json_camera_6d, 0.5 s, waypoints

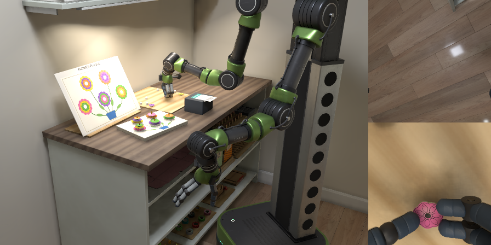R -98 -146 2206, -2 91 40, 41 38 -83, 16, tips 0 -18 129, 12 15 130, -12 15 130. L 40 276 1347, -35 87 35, 86 14 50, 126, tips 0 75 145, 12 -74 147, -12 -74 147. Base. Camera 1538, 1 -92 -39
{"right": {"position": [-0.098, -0.146, 2.206], "rotation": [0.914, -0.148, 0.378, 0.406, 0.377, -0.832], "gripper": 0.016, "thumb": [0.000, -0.018, 0.129], "index": [0.012, 0.015, 0.130], "middle": [-0.012, 0.015, 0.130]}, "left": {"position": [0.040, 0.276, 1.347], "rotation": [-0.381, -0.474, 0.794, 0.857, 0.142, 0.496], "gripper": 0.126, "thumb": [0.000, 0.075, 0.145], "index": [0.012, -0.074, 0.147], "middle": [-0.012, -0.074, 0.147]}, "base": [0.000, 0.000, 0.000]}

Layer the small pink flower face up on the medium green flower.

{"right": {"position": [-0.125, -0.143, 2.006], "rotation": [0.890, -0.167, 0.425, 0.456, 0.389, -0.801], "gripper": 0.001, "thumb": [0.000, -0.014, 0.127], "index": [0.012, 0.012, 0.129], "middle": [-0.012, 0.013, 0.129]}, "left": {"position": [0.040, 0.276, 1.347], "rotation": [-0.381, -0.474, 0.794, 0.857, 0.142, 0.496], "gripper": 0.126, "thumb": [0.000, 0.075, 0.145], "index": [0.012, -0.074, 0.147], "middle": [-0.012, -0.074, 0.147]}, "base": [0.000, 0.000, 0.000]}
